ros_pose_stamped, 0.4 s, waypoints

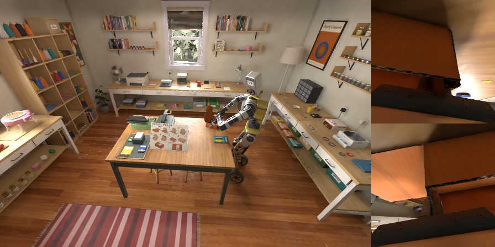R 475 -126 32, 58 4 -81, -7 100 -1, 2. L 471 103 21, 55 3 -83, 0 100 4, 17. Base. Camera -3 1769 1234, 37 -74 -56, -89 -45 0
right_pose: {position: {x: 0.4749, y: -0.1259, z: 0.0318}, orientation: {x: -0.035, y: 0.951, z: 0.008, w: 0.308}}
right_gripper: {position: 0.0023}
left_pose: {position: {x: 0.4714, y: 0.1031, z: 0.0207}, orientation: {x: 0.008, y: 0.958, z: 0.017, w: 0.287}}
left_gripper: {position: 0.0169}
base: {forward: 0.0000, left: 0.0000, turn_left: 0.000}

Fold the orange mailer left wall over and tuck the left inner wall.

right_pose: {position: {x: 0.4721, y: -0.1268, z: 0.0217}, orientation: {x: -0.034, y: 0.951, z: 0.007, w: 0.307}}
right_gripper: {position: 0.0041}
left_pose: {position: {x: 0.4724, y: 0.1034, z: 0.0047}, orientation: {x: 0.004, y: 0.954, z: 0.024, w: 0.300}}
left_gripper: {position: 0.0249}
